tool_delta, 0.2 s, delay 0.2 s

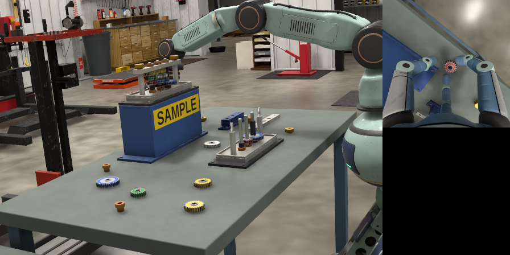R -104 411 1811, -9 98 -19, 41 21 88, 43, tips 0 -30 146, 25 15 147, -25 15 146. Base. Camera 438, -2 23 97, 100 8 0

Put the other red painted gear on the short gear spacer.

R500501510500500500498t500502500i498499500m502499500 B500500500
